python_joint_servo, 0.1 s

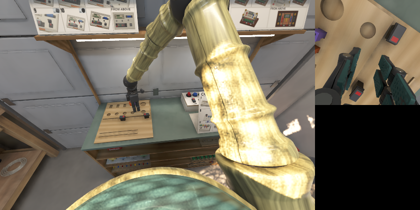R joints 131 -4 27 99 -29 -38 125, 719 51 944, 0 0 -100, -98 -19 0, 37. Torso joints 667. Base. Head -10 44. Camera 131 -15 1519, 71 -12 -69, -17 -98 0
arm.servo_j([2.293, -0.074, 0.480, 1.730, -0.510, -0.670, 2.174])
arm.gripper.move(0.037)
torso.move(0.667)
base.move(0.000, 0.000, 0.000)
head.move(-0.174, 0.767)

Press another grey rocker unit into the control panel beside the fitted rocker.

arm.servo_j([2.290, -0.166, 0.497, 1.695, -0.439, -0.661, 2.331])
